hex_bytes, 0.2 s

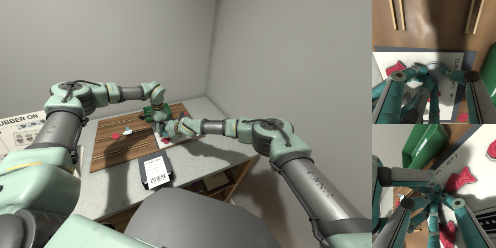R -121 502 502, -58 61 54, 45 79 -41, 1, tips 0 -9 147, 7 4 147, -8 5 147. L -141 507 514, 0 100 0, -82 0 57, 31, tips 0 24 145, 21 -12 146, -20 -11 145. Base. Camera 537, 0 67 74, 100 0 0

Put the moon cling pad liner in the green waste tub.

8017DA7EE800800800CFC800800800800800800800800800800800800800800800E56800800800800800800800800800800800800
